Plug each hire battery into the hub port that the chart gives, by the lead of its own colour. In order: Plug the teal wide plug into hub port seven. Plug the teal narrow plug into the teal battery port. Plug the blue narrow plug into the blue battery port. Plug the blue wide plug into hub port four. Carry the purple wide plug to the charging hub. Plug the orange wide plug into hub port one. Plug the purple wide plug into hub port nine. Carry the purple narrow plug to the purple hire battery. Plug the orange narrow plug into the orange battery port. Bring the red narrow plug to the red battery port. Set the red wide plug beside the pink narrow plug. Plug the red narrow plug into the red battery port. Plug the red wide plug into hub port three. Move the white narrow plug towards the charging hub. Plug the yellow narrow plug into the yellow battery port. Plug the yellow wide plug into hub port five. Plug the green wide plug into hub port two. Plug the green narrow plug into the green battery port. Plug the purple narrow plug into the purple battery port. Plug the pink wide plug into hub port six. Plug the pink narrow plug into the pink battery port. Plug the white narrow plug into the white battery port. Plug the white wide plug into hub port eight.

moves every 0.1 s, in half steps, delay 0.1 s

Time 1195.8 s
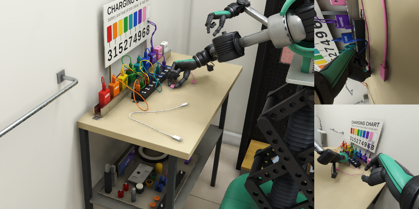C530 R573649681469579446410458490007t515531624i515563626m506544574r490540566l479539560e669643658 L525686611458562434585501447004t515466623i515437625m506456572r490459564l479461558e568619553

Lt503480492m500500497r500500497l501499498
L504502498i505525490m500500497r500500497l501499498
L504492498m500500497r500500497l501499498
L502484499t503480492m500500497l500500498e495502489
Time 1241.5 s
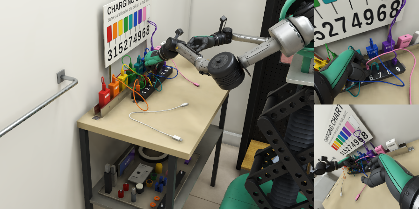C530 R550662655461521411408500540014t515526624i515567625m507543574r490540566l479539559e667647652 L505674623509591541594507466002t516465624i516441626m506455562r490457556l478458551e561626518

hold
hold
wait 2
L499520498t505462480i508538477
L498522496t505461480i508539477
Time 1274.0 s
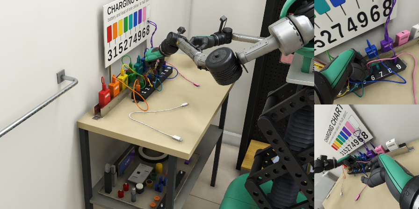C530 R550662655461521411408500540014t515526624i515567625m507543574r490540566l479539559e667647652 L505672623505595531591508460000t516463624i516443624m507457570r490459562l479460556e559623520

hold
L500498500t500494498i501505498
Lt500496499i501504499
Lt500495499i501505499r500500499
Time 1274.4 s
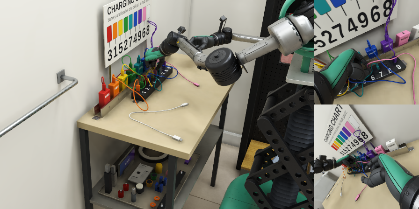C530 R550662655461521411408500540014t515526624i515567625m507543574r490540566l479539559e667647652 L505671623505595531592508460000t516461623i516444624m507457570r490459563l479460557e559623519

Lt500495499i501505499l500500499
Lt500493498i501507498m500500499
L500502500t500492497i501508497r500499499
Lt500490497i501509497r500499498l501500499
Lt500489496i501510496m500499499
Lt500489496i502511496m500499498l500499499
Lt500491497i501509497m500500499
Lt499500499i500501499m500500502r500500502l500500502
Lt499509501i499493501m499499504r500500503l501502503
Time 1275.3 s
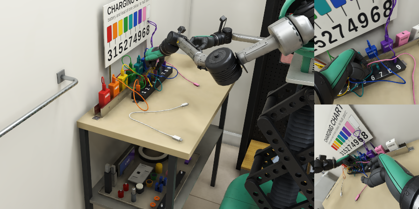C530 R550662655461521411408500540014t515526624i515567625m507543574r490540566l479539559e667646652 L505671623505595531592508460000t516460623i516444624m507456568r490458560l478459555e559623519

Lt499513501i499490501r499499503l500501504
Lt499513501i499490501m500500502r500500502l500501503
Li499495500m500500502r500500502
Lt500502500
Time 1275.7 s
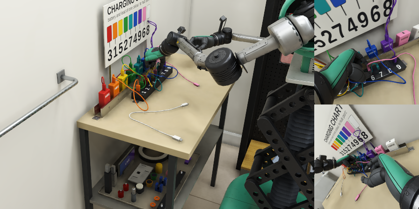C530 R550662655461521411408500540014t515526624i515567625m507543574r490540566l479539559e667646652 L505672623505595531592508460012t515473624i515435625m506455572r490458564l478461559e559623519

Lm500501501r500501501
Lm500501501r500501501
Lt500499500
L500494500
L500486500
L500472500
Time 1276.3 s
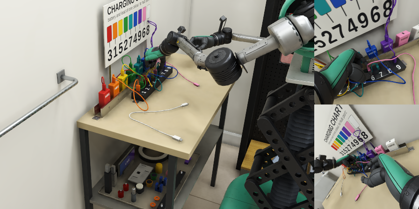C530 R550662655461521411408500540014t515526624i515567625m507543574r490540566l479539559e667646652 L505671623505595531592508460013t515473624i515434625m506456574r490459566l478461559e559623519

L500460500
L500456500
L500460500
L500472500
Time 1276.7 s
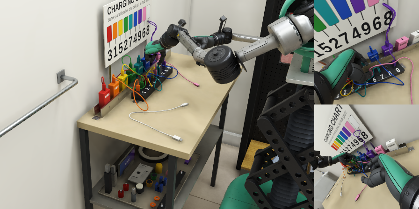C530 R550662655461521411408500540014t515526624i515567625m507543574r490540566l479539559e667646652 L505663623505595531592508461012t515473624i515434625m506456574r490459566l478461559e558621519

L500486500
hold
hold
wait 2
R502498504500496500500t500499500i500501500 L505492498
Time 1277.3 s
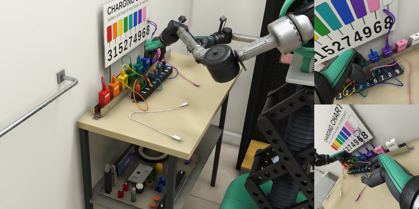C530 R550662655461521411408500540014t515526624i515567625m507543574r490540566l479539559e667646652 L505660623505595531592508461012t515473624i515434625m506456574r490459566l478461559e557620519

R506498508502492499500 L513482494e494492487
R509496516506484499500 L526472489498494501500
R511494519508478499500 L537468486496486500500
R513490525510474498500 L550470485492478497500
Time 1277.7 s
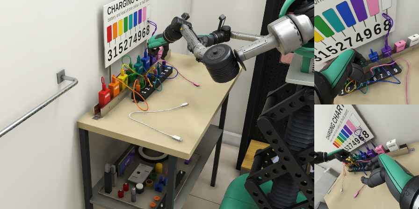C530 R551661657468524408405500533015t515526624i515568625m507543574r490540566l479539559e665645655 L509656621504595530593508463012t515473624i515434625m506456574r490459566l478461559e556619516

R515490529513470499500 L557478482491472495500
R515492529511472500500 L564486481489468496500
R512492523508474499500 L564494483488464497500
R510494518508482499500 L565506485488464497500e508512527
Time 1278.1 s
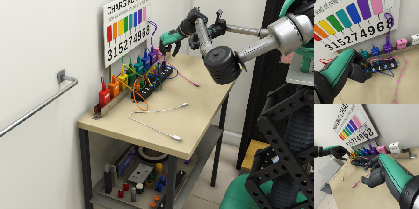C530 R555660662487531406401499513015t515526624i515568625m507543574r490540566l479539559e658640662 L521652617500597525598504483012t515473624i515434625m506456574r490459566l478461559e557620516

R507494512506488499500 L566522486489466496500e511516530
R504498505502494499500 L567538488489468496500e518524531
L568550490489468496500e524530535
L566556491489468496500
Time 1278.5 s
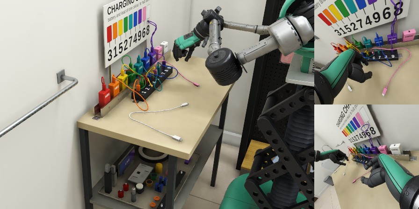C530 R557659664495534406400500505015t515526624i515568625m507543574r490540566l479539559e654637665 L534658614498598518600501507012t515473624i515434625m506456574r490459566l478461559e560624522

L566558491489470496500
L564554492490472498500
L558550492490474498500
L543538494493480499500
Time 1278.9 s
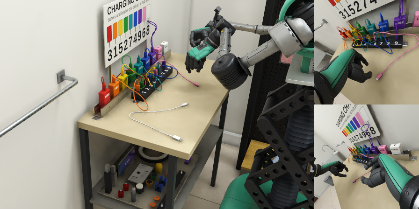C530 R557659664495534406400500505015t515526624i515568625m507543574r490540566l479539559e654637665 L548670612497599511596500529012t515473624i515434625m506456574r490459566l478461559e566631529

L527524497496486500500
L513510499
L504502498499498498500
hold
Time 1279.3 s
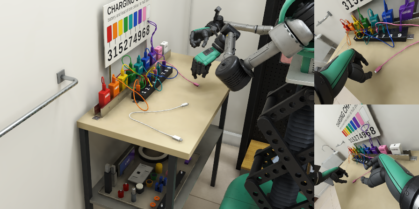C530 R557659664495534406400500505015t515526624i515568625m507543574r490540566l479539559e654637665 L553674611496600507593501537012t515473624i515434625m506456574r490459566l478461559e571634533

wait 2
L500500500t500504501i500494501
Lt499516502i499481502
Lt500529501i500469500
Lt500533498i500468497
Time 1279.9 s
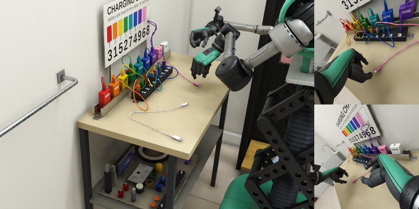C530 R557659664495534406400500505015t515526624i515568625m507543574r490540566l479539559e654637665 L553674611497600507593500537022t515478625i515426626m506456574r490459566l478461559e571634533

Lt501524497i501479497
hold
hold
hold
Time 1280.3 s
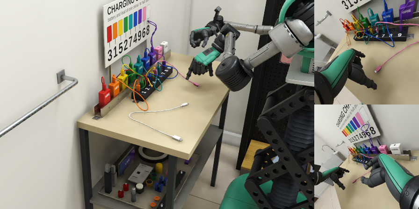C530 R557659664495534406400500505015t515526624i515568625m507543574r490540566l479539559e654637665 L553674611497600507593500537070t515511623i515395624m506456574r490459566l478461559e571634533

L500510500t500498501i500503501
L500520500t500493501i500508501
L502524499t500488501i500512501
L502522499t500487501i500509500e499500498
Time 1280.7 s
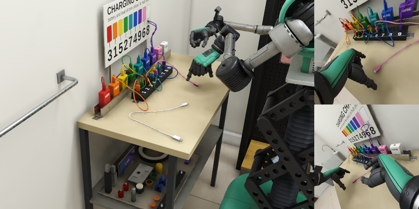C530 R557659664495534406400500505015t515526624i515568625m507543574r490540566l479539559e654637665 L553676611497600507593500537066t515510624i515400626m506456574r490459566l478461559e571635533

L500512500i500505498
Li500507490
L499500498t499499497i500511483
Lt500495493i501510484
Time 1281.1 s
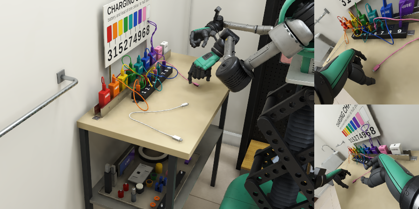C530 R557659664495534406400500505015t515526624i515568625m507543574r490540566l479539559e654637665 L553679611497600507593500537047t516496625i515413624m506456574r490459566l478461559e571635532

Lt500490485i501509491
Lt501490484i502510498
Lt501490488
Lt501490495i501505500
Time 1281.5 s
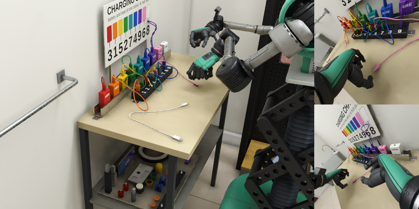C530 R557659664495534406400500505015t515526624i515568625m507543574r490540566l479539559e654637665 L553679611497600507593500537029t516486612i517427608m506456574r490459566l478461559e571635532

Lt501490498i500504499
Lt500498500i500502499
Lt500497498i501507497m500500498r500500498l501499498
Lt500501500i500501500m500500501r500500501l501500500
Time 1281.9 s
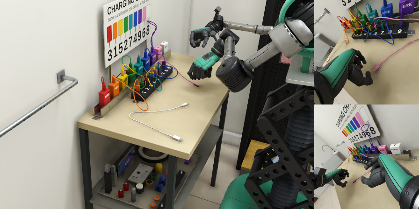C530 R557659664495534406400500505015t515526624i515568625m507543574r490540566l479539559e654637665 L553679611497600507593500537016t517476606i517433607m506456574r490459566l478461559e571635532

Lt501497500m500500501r500500501
L501500502t500497500i500501500m500500501r500500501l500500501
L500508504t500499500i500499500
L500516509498498501500t500498500i500502500
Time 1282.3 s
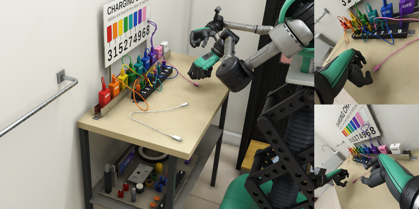C530 R557659664495534406400500505015t515526624i515568625m507543574r490540566l479539559e654637665 L553679611497600507593500537013t517474606i518435607m506456574r490459566l479461559e571635532

L499528513498496501500i499498501
L499534518500494500500
L498532516
L498526512500498500500
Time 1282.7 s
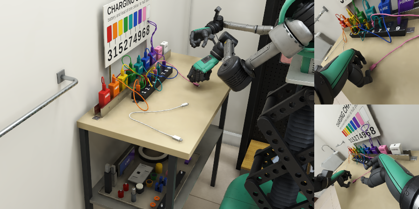C530 R557659664495534406400500505015t515526624i515568625m507543574r490540566l479539559e654637665 L553685614497600506592500540011t517472606i517434608m506456574r490459566l479461560e574636536

L500520504
L500514500
L500510500
L499508498
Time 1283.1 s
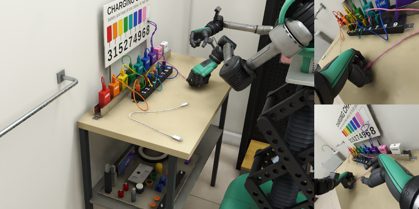C530 R557659664495534406400500505015t515526624i515568625m507543574r490540566l479539559e654637665 L553689616497600506592500540012t517472606i517434608m506456574r490459566l479461560e575637538

hold
hold
hold
hold
L502502499500486500500
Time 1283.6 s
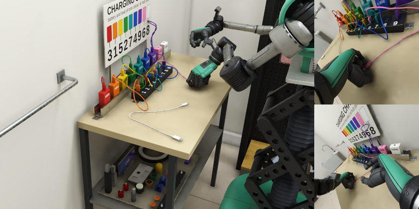C530 R557659664495534406400500505015t515526624i515568625m507543574r490540566l479539559e654637665 L552690615497600506592500540011t517472606i517434607m506456574r490459566l479461560e575637537

L502502499500472500500
L503500501499466498500i500500501
L502500499499468498500t500501501
L502500499500480500500
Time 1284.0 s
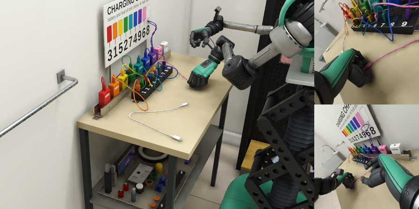C530 R557659664495534406400500505015t515526624i515568625m507543574r490540566l479539559e654637665 L553690615497600506582500557011t517472606i517434608m506456574r490459566l479461560e578637541

hold
Li500499501
hold
L500502500t500497500i500502501
Lt500495500i500505500
hold
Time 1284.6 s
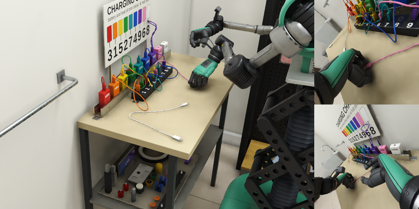C530 R557659664495534406400500505015t515526624i515568625m507543574r490540566l479539559e654637665 L553690615496600505579500561011t517472607i518435608m506456574r490459566l479461560e580637544

Li500505500
Lt500498500i500505500
hold
Li500501500
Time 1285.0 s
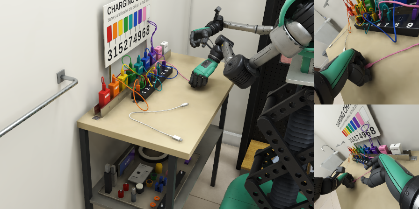C530 R557659664495534406400500505015t515526624i515568625m507543574r490540566l479539559e654637665 L553690615496600505579500561004t517467607i518441608m506456574r490459566l479461560e580637544

Lt500500499i500502499
Lt501497498i501504498m500500497r500500497l500500497
Ll501500497
L500500500t501496498i501504498m500500497r500500497
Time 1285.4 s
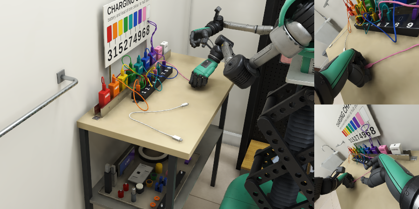C530 R557659664495534406400500505015t515526624i515568625m507543574r490540566l479539559e654637665 L553690615496600505579500561003t517467606i518442607m506456573r490459565l479461559e580637544

L500492500t500496499i501505499m500500497r500500497l501499497
L500484500m500500497
L498480501m500500497r500500497l500500498e490492502
L498480501t500496498m500500497r500500497l500500498
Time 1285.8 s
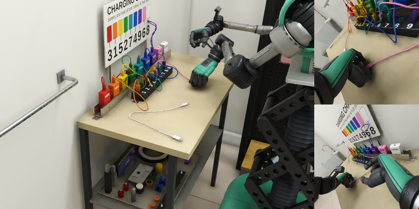C530 R557659664495534406400500505015t515526624i515568625m507543574r490540566l479539559e654637665 L553689615496600505579500561002t518466606i519442608m506456569r490459561l479460555e579637543

L500480500
L502482499i500504497m500500497r500499497l500499498
L500488500
hold
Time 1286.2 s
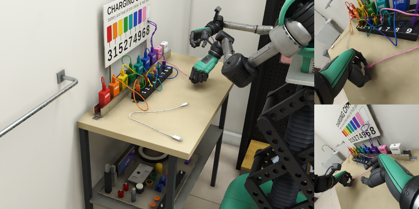C530 R557659664495534406400500505015t515526624i515568625m507543574r490540566l479539559e654637665 L553686615496600505579500561002t518466606i519442608m506456566r490460558l479460553e578636543

Lm500499498r499499499l500499499
hold
hold
L502492499i501506497r500499499e492492501
L502482499e483486501
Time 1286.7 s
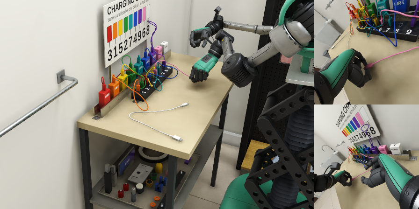C530 R557659664495534406400500505015t515526624i515568625m507543574r490540566l479539559e654637665 L553684615496600505579500561002t518466606i518442608m506455563r490458556l478459551e578636543

L498472501503504503500e477484493
L498468501508508503500e475488483
L496468502515516504500
L495476502520520506500
